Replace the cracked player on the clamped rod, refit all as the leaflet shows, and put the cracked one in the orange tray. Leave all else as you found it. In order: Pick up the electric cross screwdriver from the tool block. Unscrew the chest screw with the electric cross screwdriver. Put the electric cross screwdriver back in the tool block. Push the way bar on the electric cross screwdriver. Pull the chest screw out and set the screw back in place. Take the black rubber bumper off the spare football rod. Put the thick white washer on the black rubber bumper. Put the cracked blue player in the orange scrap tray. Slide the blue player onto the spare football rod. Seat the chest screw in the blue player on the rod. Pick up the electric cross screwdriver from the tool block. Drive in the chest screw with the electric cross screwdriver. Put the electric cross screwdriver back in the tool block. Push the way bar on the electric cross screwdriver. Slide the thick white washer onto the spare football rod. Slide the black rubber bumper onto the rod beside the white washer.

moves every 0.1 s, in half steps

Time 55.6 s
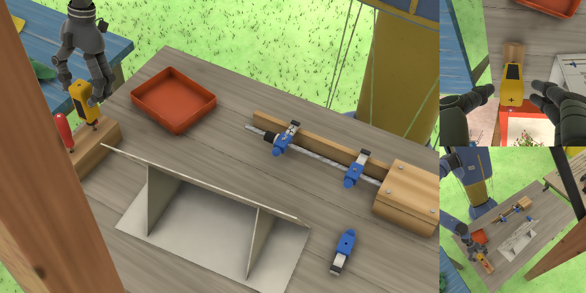C550 R410705474482594471585500447070t500453676i515545677m485545677e453615603

R503498500
hold
hold
R503520500t500504495i500496494m500496494
R502544499t500505492i500495492m500495492
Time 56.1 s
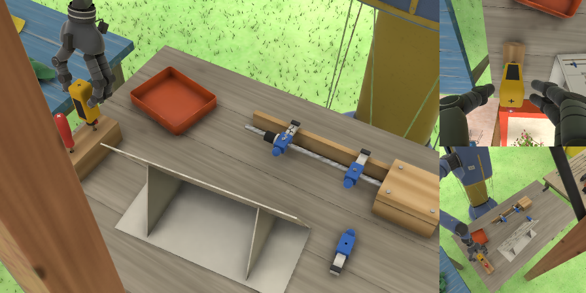C550 R410707474482594471585500447068t500454674i515544675m485544675e453616603

R500554500t500505493i500496493m500496493
R502550499t500504493i500496493m500496493
R503542500t500503495i500497494m500497494
R503528500t500502496
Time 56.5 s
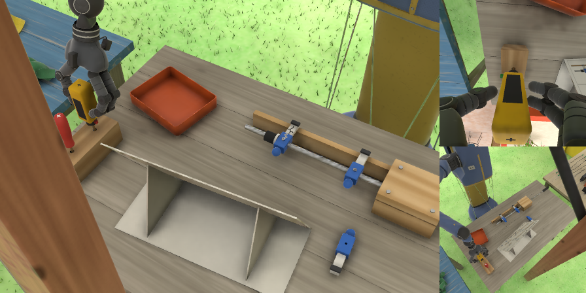C550 R409719473482594471585500447054t500461665i515537665m485537665e452622603

R503512500t500501499i500501500m500501500
Rt500501503i500497500m500497500
Rt500499501i500499499m500499499
Rt500500499i500499499m500499499
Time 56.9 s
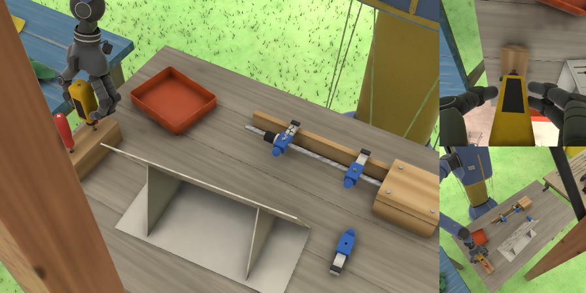C550 R409721473482594471585500447052t500461665i515535664m485535664e452623603

Rt500501497i500498496m500498496
Rt500505495i500496497m500496497
Rt500504495
Rt500503497i500497499m500497499
Rt500502499i500494500m500494500
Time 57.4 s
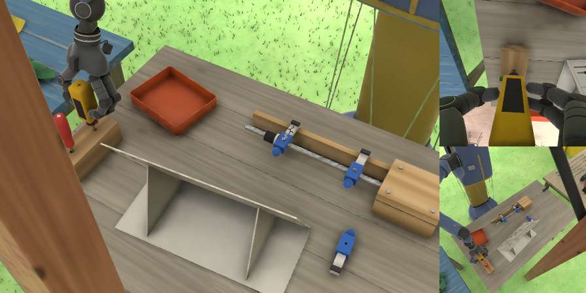C550 R409721473482594471585500447044t500466659i515532660m485532660e452623603

Rt500502500
Rt500498501i500499500m500499500
Rt500504499i500496498m500497498
Rt500511496i500491496m500491496
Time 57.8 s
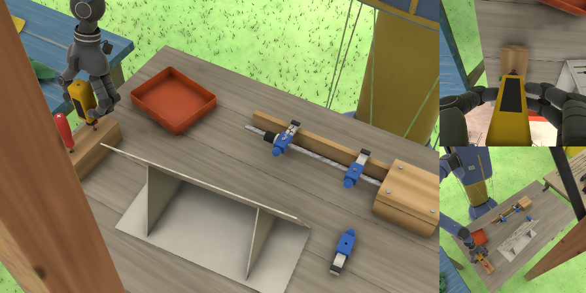C550 R409721473482594471585500447039t500467659i515528660m485528660e452623603

Rt500517493i500486494m500486494
Ri500487494
Rt500517493i500484494m500484494
hold
Rt500517492i500484494
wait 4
R503492500
R503478500e502492493
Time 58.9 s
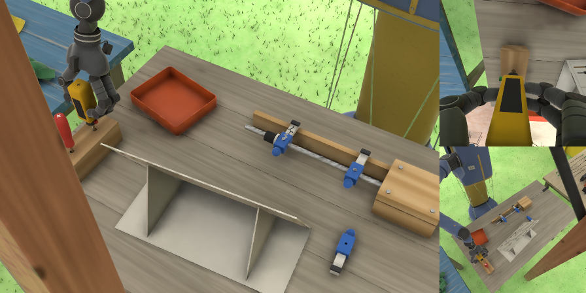C550 R409721473482594471585500447036t500469658i515527660m485527660e452623603

R503458500e504484495
R504436502e505476496
R506428501e506472495
R507422500e507470492
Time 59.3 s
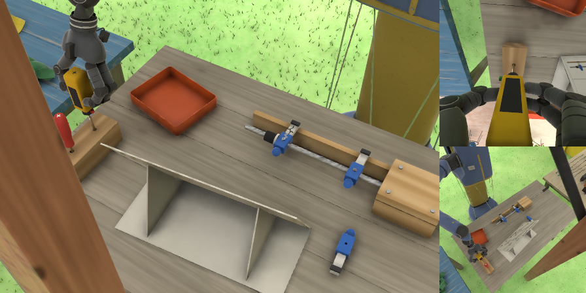C550 R409709473482594470585500447036t500469658i515527660m485527660e453617604

R514426499e507472492
R545444496e506478498
R580466492e503488500
R600480489e502494499
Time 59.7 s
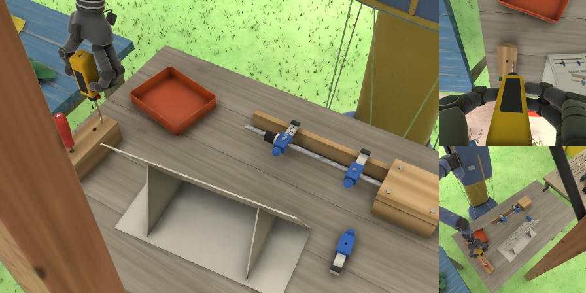C550 R419698473482594471585500447036t500469658i515527660m485527660e454611604

R607488489500498500500e502494496
R607492489e503496490
R607490489e503494488
R607492489e505490481
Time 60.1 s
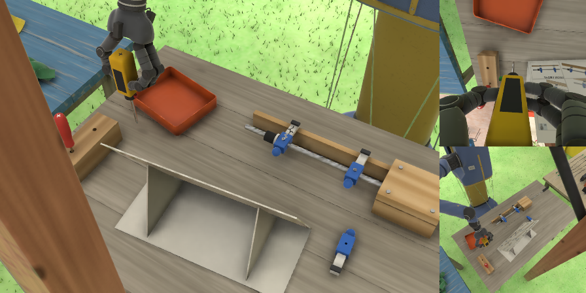C550 R442696470481594470585500447036t500469658i515527660m485527660e455609603

R607492489e513466477
R610492489500498497500e515464473
R610488489e511478472
R606492490502498499500e509488466
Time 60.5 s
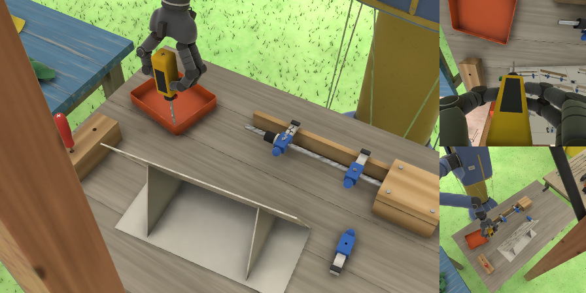C550 R466695468482594470585500448036t500469658i515527660m485527660e458602598

R606492490e512484463
R609492488e524458459
R609490488e527454457
R610490489500498500500e523470455
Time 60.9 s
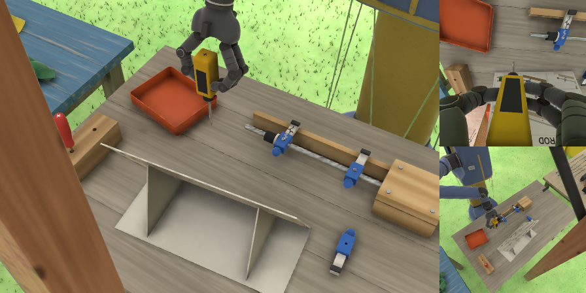C550 R489694466482594470586500448036t500469658i515527660m485527660e463593588

R608492490e521484451
R606492490e521486449
R604490488e525486443
R607490489502498499500e539462442
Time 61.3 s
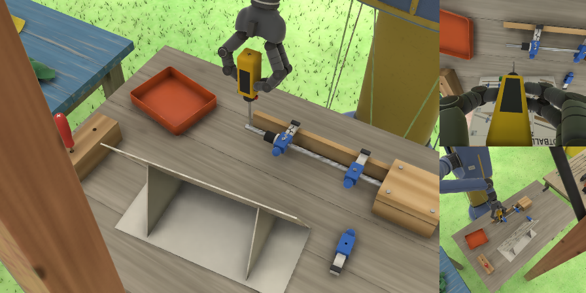C550 R512693464482593469586500449036t500469658i515527660m485527660e469588576

R604492488e549446445
R588500493e539468452
R566510495e521496461
R533520497e503512478
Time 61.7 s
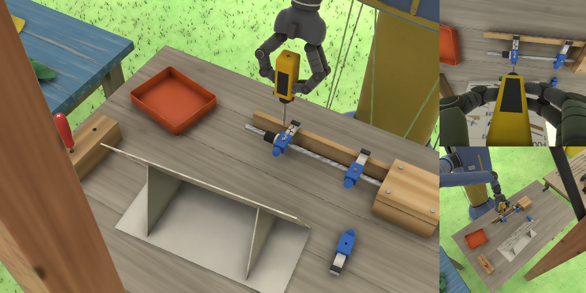C550 R531694462482594470586500449036t500469658i515527660m485527660e479580564

R512522499e494518489
R503514500e492516499
R503506500e494510499
hold
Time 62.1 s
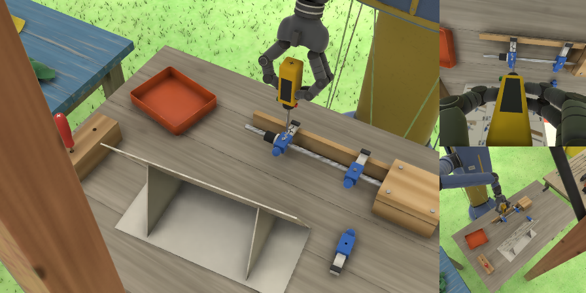C550 R532699462483594470586500449036t500469658i515527660m485527660e479582562

hold
hold
hold
hold
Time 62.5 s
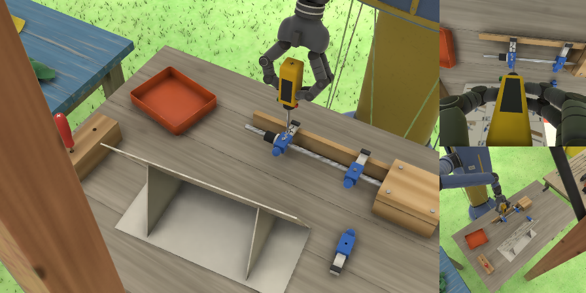C550 R532699462483594470586500449036t500469658i515527660m485527660e479583562

hold
R503496500
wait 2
R498504501
R495512504
R494516505
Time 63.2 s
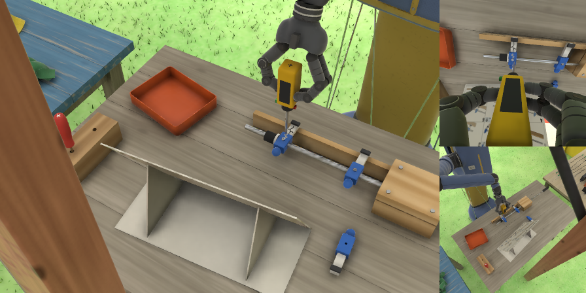C550 R531701462483594470586500449036t500469658i515527660m485527660e478584562

R495514504
R498510501
R503508500
R504506499
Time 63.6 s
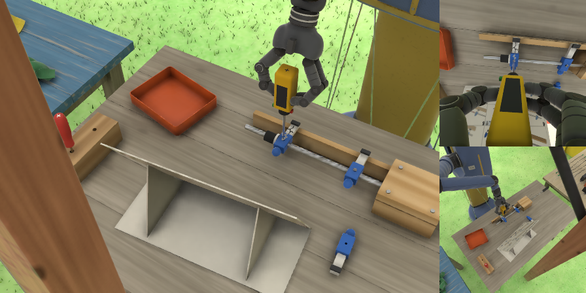C550 R530704462483594470586500449036t500469658i515527660m485527660e477586562

R503504500
hold
hold
hold
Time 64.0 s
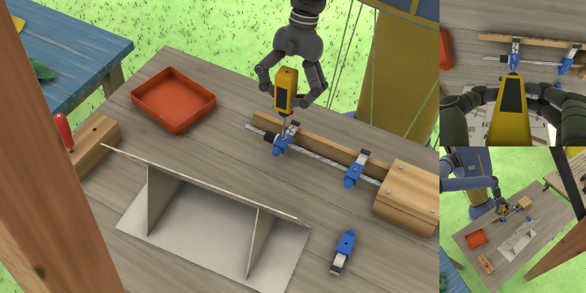C550 R530705462483594470586500449036t500469658i515527660m485527660e476587562

R503504500
R503510500
R504510502
hold
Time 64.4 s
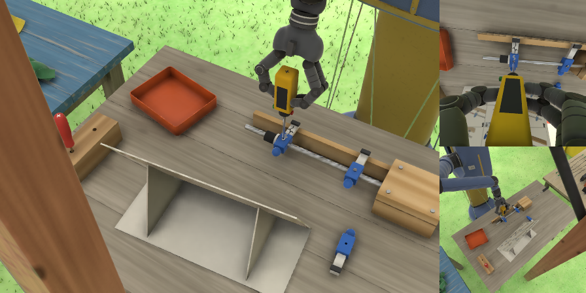C550 R530705462483594469586499449035t500469658i515527659m485527659e476588562

hold
hold
hold
R503508500
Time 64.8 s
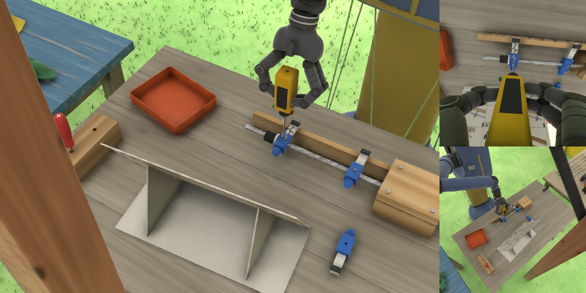C550 R530705462483594469586499449035t500469657i515527659m485527659e476588562

hold
hold
hold
hold
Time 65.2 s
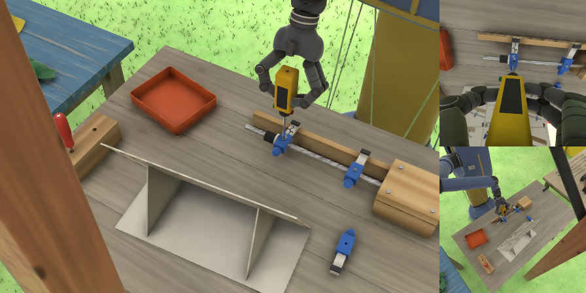C550 R530705462483594469586499449035t500469657i515527659m485527659e476588562

R501508502
hold
hold
hold
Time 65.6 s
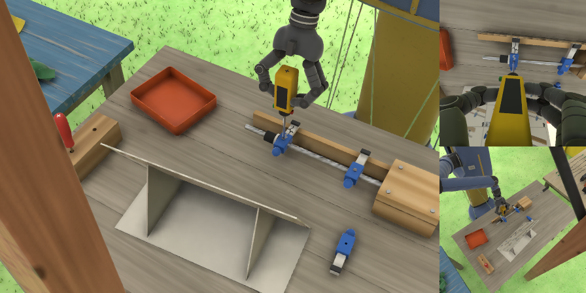C550 R530705462483594469586499449035t500469657i515527659m485527659e476587562

hold
hold
hold
R503510500
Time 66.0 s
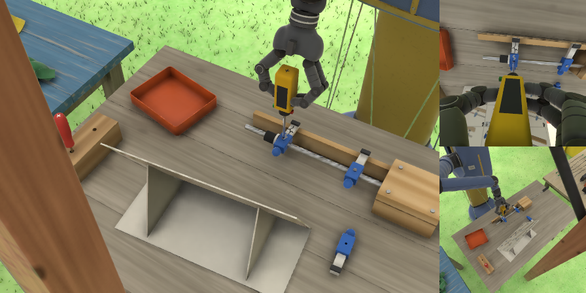C550 R530705462483594469586499449035t500469657i515527659m485527659e476587562

hold
hold
R501510502
hold
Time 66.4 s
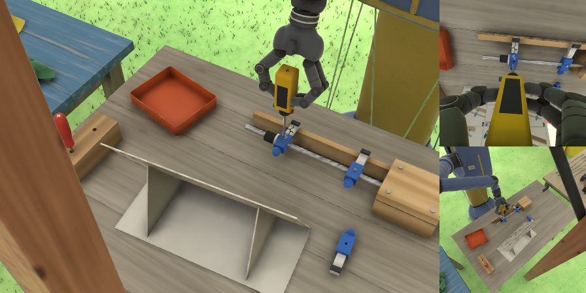C550 R530705462483594469586499449035t500469657i515527659m485526659e476587562

hold
R503510500
hold
hold
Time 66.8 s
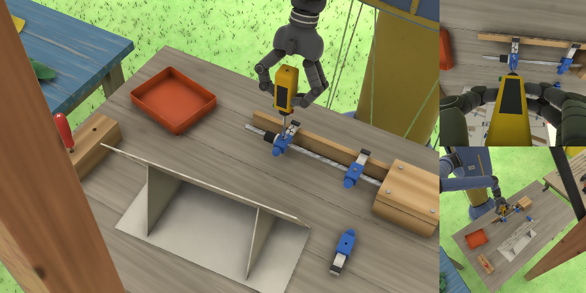C550 R530704462483594469586499449035t500469657i515527659m485526659e476587562

hold
hold
hold
hold
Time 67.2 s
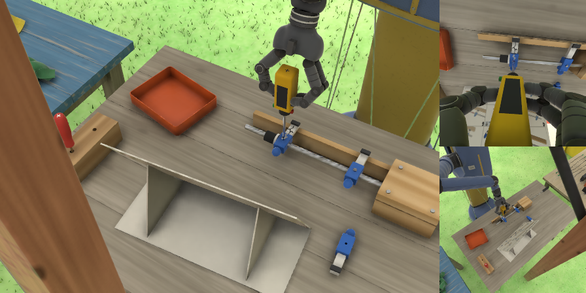C550 R530704462483594469586499449035t500469657i515527659m485526659e476587562

hold
R502508503
hold
R503510500
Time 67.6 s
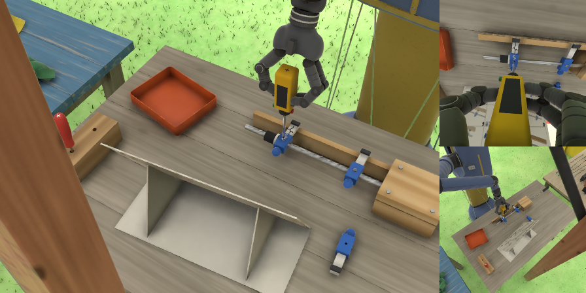C550 R530704462483594469586499449035t500469657i515527659m485526659e476587562

hold
hold
hold
Rt500517494
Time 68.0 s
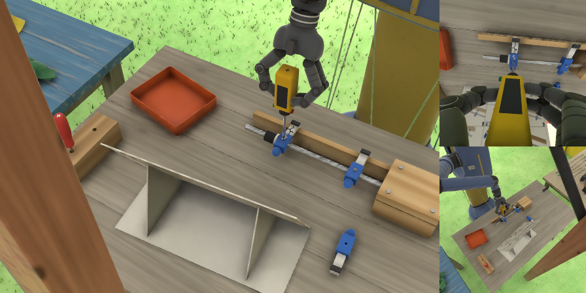C550 R530704462483594469586499449035t500469657i515527659m485526659e476587562

hold
hold
hold
hold
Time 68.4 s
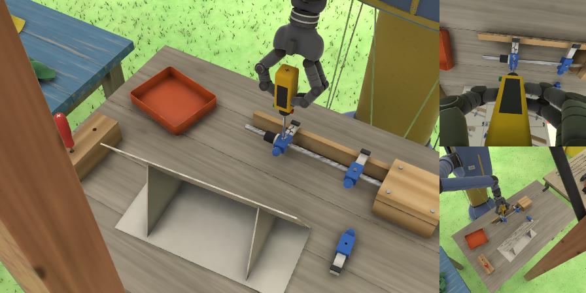C550 R530704462483594469586499449035t500469657i515527659m485526659e476587562

hold
hold
R501492502e499496506
R498476501e499486516
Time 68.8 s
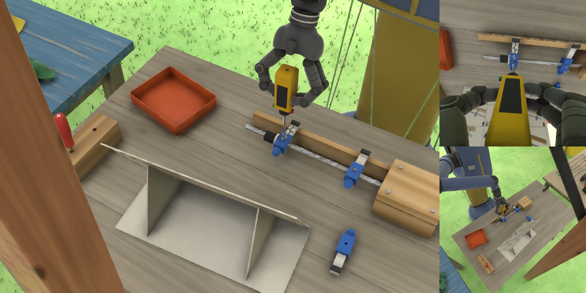C550 R530704462483594470586500449036t500468658i515527660m485527659e477586562

R480466503e490488530
R455464507e481494545
R427476510e469506559
R407488510e465518562
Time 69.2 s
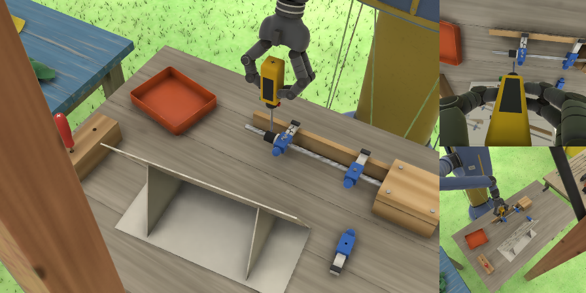C550 R520698463483594470586500449036t500468658i515527660m485527660e473585571

R397492510e466520564
R398494512e469520561
R400492511498502501500e474520555
R402492510e476520554
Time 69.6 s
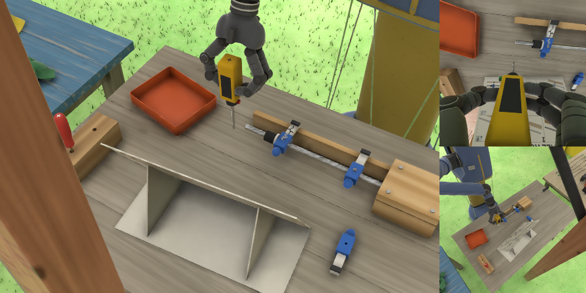C550 R496698465483594470586499449036t500468658i515527660m485526660e466588585

R400492511500502503500e478522550
R398492512e481520545
R398492512e483518541
R400492511e485518537
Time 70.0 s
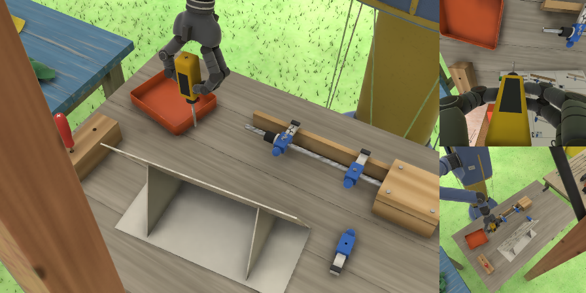C550 R473697467482594470586500449036t500468658i515527660m485526660e462592595

R400494511e487518530
R400492511e488518527
R400492511500502503500e489518521
R400492511e492516516
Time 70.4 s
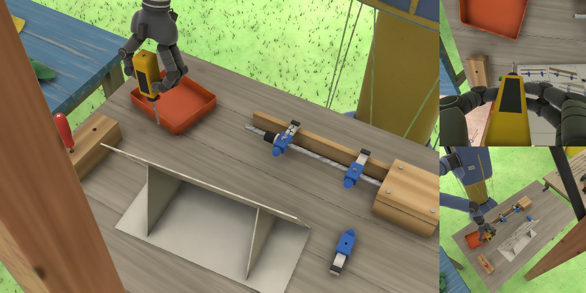C550 R449697469482594470586500448036t500468658i515527660m485526660e459595601

R401492512e493516510
R401492512e493516508
R400492511500502503500e494514499
R403492511e495514494
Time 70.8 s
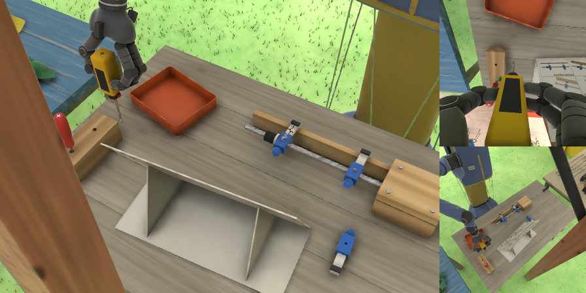C550 R426696471482594471585500448036t500468658i515527660m485526660e458597603

R416492509e497512492
R435494507e497514490
R461502505500502503500e497514490
R487512503e496516491
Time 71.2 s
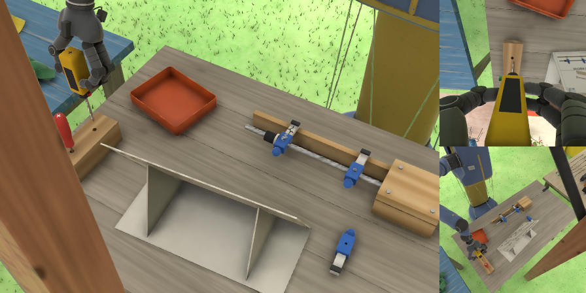C550 R410697473481594471585501447036t500468658i515527660m485526660e458599602

R500512500e496514491
R504506499
hold
hold
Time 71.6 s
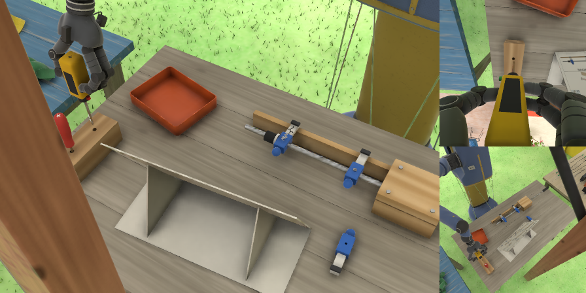C550 R410700473480594471585501447036t500468658i515527660m485526660e457600602

hold
hold
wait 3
R504506502
R504518505502502499500
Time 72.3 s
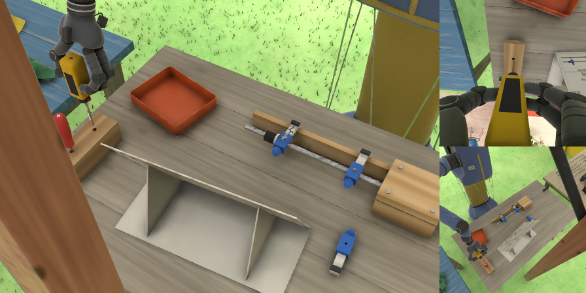C550 R410701473480594471585501447036t500468658i515527660m485526660e457601602

R504524505
R504524502
R504530502
R504538502
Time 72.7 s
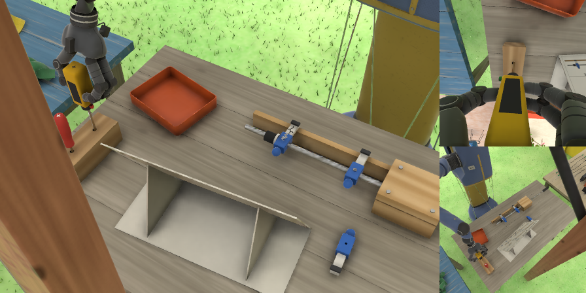C550 R410707473480594471584501446035t500468658i515526659m485526659e456604601

R504544502e494526489
R502564503e493532488
R500576503e492538489
R496552498
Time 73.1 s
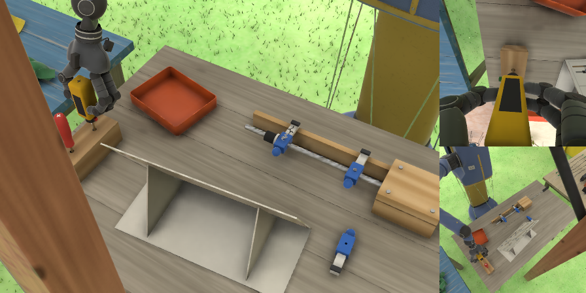C550 R409720473481594472584501446036t500468658i515526660m485526660e455609599

R506508501
R511490504
hold
hold
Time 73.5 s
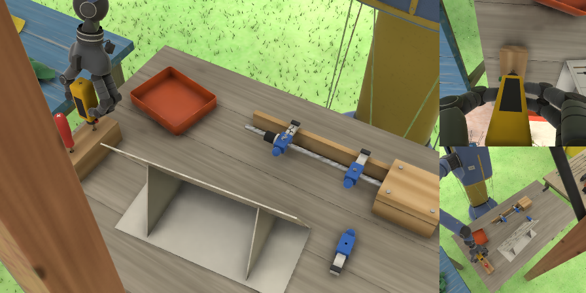C550 R410720473480594471584501446036t500468658i515526660m485526660e455610600

R502498499t500514494i500488495m500488495
Rt500505499i500496499m500496499
Rt500499500i500501500m500501500
Rt500498500i500502500m500502500
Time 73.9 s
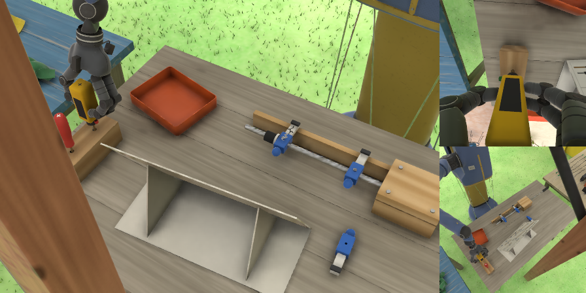C550 R410720473480594471584501446039t500466659i515528661m485528660e455610600

Rt500497499i500503499m500503499
Rt500496500i500504500m500504500
Rt500494506i500512509m500512509
Rt500490515i500511514m500511514
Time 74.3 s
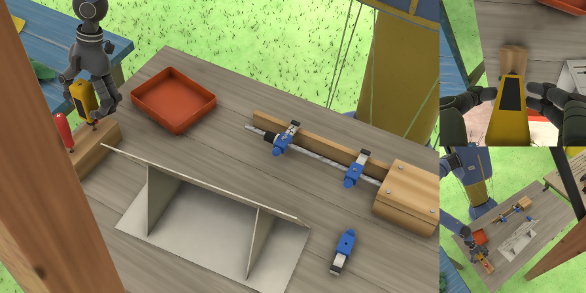C550 R410720473481594471584501446054t500460663i515537666m485537666e455610600

Rt500492515
Ri500505507m500504507
Rt500497504i500504504m500504504
Rt500499500
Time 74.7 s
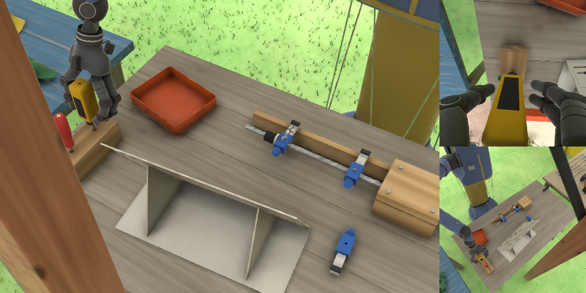C550 R410720473481594471584501446070t500453676i515545676m485545676e455610600

Rt500501499
Rt500501499
hold
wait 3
R504498502498500501500
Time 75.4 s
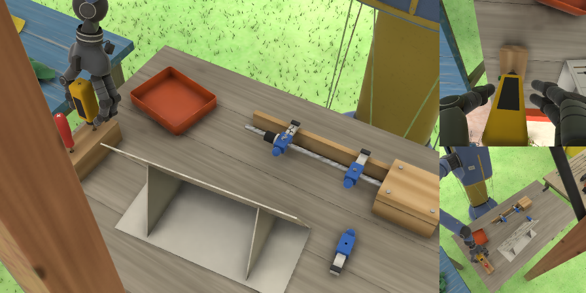C550 R410720473481594471584501446070t500453675i515546677m485546676e455610600

R502506503494500505500
R502514506488500507500
R503520508483498511500
R503522508480498510500
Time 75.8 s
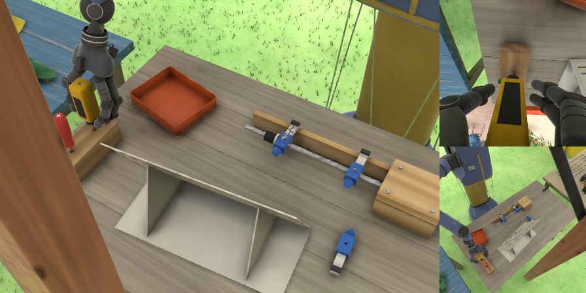C550 R410724474476590464584501446070t500453675i515546677m485546676e453614608

R505520506482498509500
R506516505486498508500
R513508497491500504500
R518500491494500502500
